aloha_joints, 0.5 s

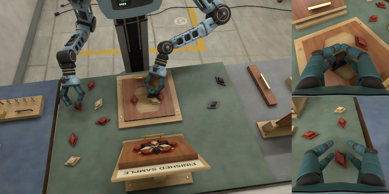R joints -29 2 26 129 26 -52 76, 419 -389 882, 79 -11 -61, -14 -99 0, 31, tips 19 -24 131, 19 24 131, -19 24 131, -19 -24 131. L joints 45 41 -87 118 1 -49 153, 455 3 878, 65 -47 -60, -59 -81 -1, 0, tips 19 7 130, 19 -6 130, -19 -18 131, -19 18 131. Torso joints 735. Base. Camera 910 -106 1653, -48 8 -87, 23 97 -4
[0.789, 0.720, -1.515, 2.065, 0.019, -0.857, 2.673, 0.00, 0.019, 0.007, 0.130, 0.019, -0.006, 0.130, -0.019, -0.018, 0.131, -0.019, 0.018, 0.131, -0.502, 0.041, 0.458, 2.257, 0.449, -0.904, 1.330, 0.28, 0.019, -0.024, 0.131, 0.019, 0.024, 0.131, -0.019, 0.024, 0.131, -0.019, -0.024, 0.131, 0.735, 0.000, 0.000, 0.000]

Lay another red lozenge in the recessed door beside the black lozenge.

[0.788, 0.720, -1.517, 2.040, 0.041, -0.825, 2.664, 0.00, 0.019, 0.005, 0.130, 0.019, -0.004, 0.129, -0.019, -0.011, 0.129, -0.019, 0.012, 0.129, -0.517, 0.027, 0.437, 2.185, 0.461, -0.805, 1.290, 0.28, 0.019, -0.023, 0.132, 0.019, 0.024, 0.131, -0.019, 0.023, 0.132, -0.019, -0.024, 0.131, 0.735, 0.000, 0.000, 0.000]
